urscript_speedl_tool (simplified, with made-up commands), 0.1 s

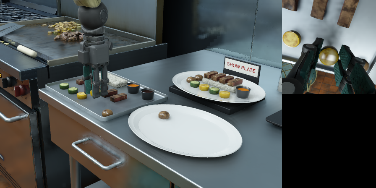R -135 400 1049, 0 100 1, 66 0 -75, 33. Camera 458, 1 37 93, 100 -2 0

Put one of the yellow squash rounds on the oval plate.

speedl(in_tool([0.025, 0.214, -0.019, 0.00, 0.00, 0.00]), a=5)
rq_move(185)
